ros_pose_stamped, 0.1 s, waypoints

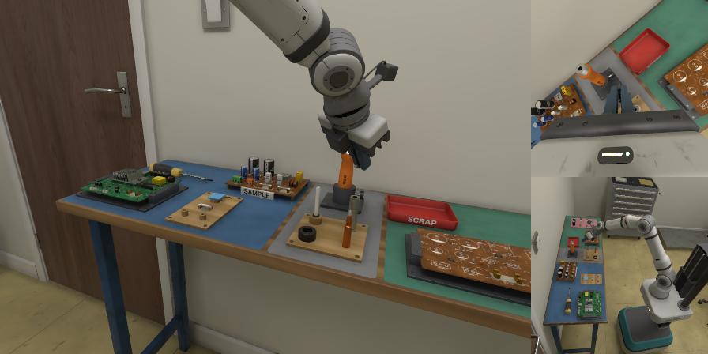R 591 -483 135, 59 -26 -76, -60 -78 -20, 5. Base. Camera 11 -457 294, 91 26 -33, 28 -96 2
pose: {position: {x: 0.5914, y: -0.4834, z: 0.1348}, orientation: {x: 0.878, y: -0.334, z: 0.343, w: 0.018}}
gripper: {position: 0.0053}
base: {forward: 0.0000, left: 0.0000, turn_left: 0.000}

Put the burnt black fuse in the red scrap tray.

pose: {position: {x: 0.6357, y: -0.5658, z: 0.1154}, orientation: {x: 0.919, y: -0.229, z: 0.317, w: 0.050}}
gripper: {position: 0.0000}
base: {forward: 0.0002, left: 0.0000, turn_left: 0.000}
